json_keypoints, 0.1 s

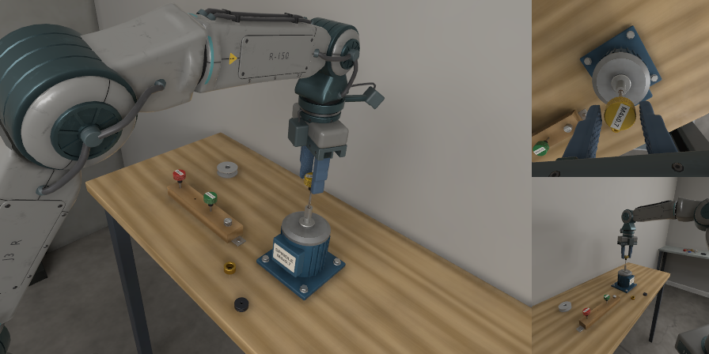R 286 -497 1072, 1 -2 -100, -99 -17 -1, 38. Base. Camera -243 -315 1437, 82 -16 -55, -15 -99 5
{"arm": {"points": [284.7, -494.7, 1191.7, 314.9, -492.1, 1072.1, 258.0, -501.9, 1071.5]}, "base": [0.0, 0.0, 0.000]}

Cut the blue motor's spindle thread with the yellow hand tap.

{"arm": {"points": [284.6, -495.9, 1191.5, 297.2, -493.7, 1071.6, 275.2, -502.4, 1071.5]}, "base": [0.0, 0.0, 0.001]}
